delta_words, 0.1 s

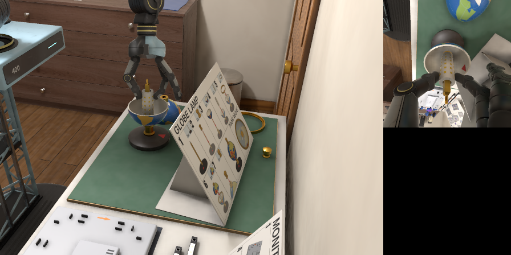R -120 555 1054, 2 94 -34, 100 0 6, 30, tips 0 -28 176, 30 98 175, 0 25 178, -30 94 176. Base. Camera 745, 2 54 84, 100 -3 0

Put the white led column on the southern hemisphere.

R right 0 open 20t500478507i500496501m500515505r500498500
